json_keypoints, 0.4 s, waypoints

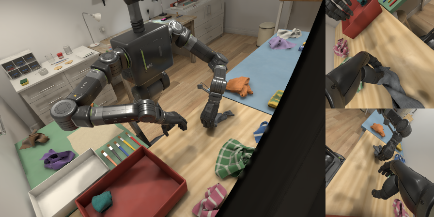R 360 -187 969, 1 0 -100, 17 98 0, 60, tips 15 9 124, 21 84 125, 4 84 125, -13 85 122, -28 87 109. L 392 35 856, -1 20 -98, -3 98 20, 2, tips 17 -42 122, 21 -60 126, 4 -58 125, -13 -53 122, -27 -56 109. Base. Camera 843 -561 1619, -63 44 -64, 68 72 -17
{"right": {"points": [358.6, -187.6, 1089.4, 352.6, -226.9, 969.4, 366.4, -148.1, 969.5], "thumb": [14.6, 8.9, 123.9], "index": [21.0, 83.8, 125.4], "middle": [3.8, 84.1, 125.1], "ring": [-12.6, 84.6, 121.8], "little": [-27.6, 86.9, 109.0]}, "left": {"points": [393.2, 11.4, 973.4, 391.9, 45.8, 857.9, 392.6, 24.0, 853.5], "thumb": [16.9, -41.7, 122.2], "index": [20.8, -60.3, 126.1], "middle": [4.5, -57.6, 124.7], "ring": [-12.6, -53.5, 121.9], "little": [-27.3, -55.6, 109.4]}, "base": [0.0, 0.0, 0.000]}

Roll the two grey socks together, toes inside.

{"right": {"points": [358.7, -187.5, 1089.5, 352.7, -226.8, 969.4, 366.5, -148.0, 969.5], "thumb": [14.6, 9.0, 123.9], "index": [20.6, 84.8, 125.3], "middle": [3.9, 84.2, 125.1], "ring": [-12.5, 84.8, 121.8], "little": [-27.4, 86.6, 108.8]}, "left": {"points": [392.0, 25.5, 1008.1, 391.3, 54.0, 891.1, 392.2, 34.2, 888.0], "thumb": [17.2, -54.1, 117.3], "index": [20.2, -47.6, 121.8], "middle": [4.7, -53.1, 122.8], "ring": [-12.6, -52.7, 121.9], "little": [-27.3, -54.6, 109.4]}, "base": [-0.1, 0.0, 0.000]}
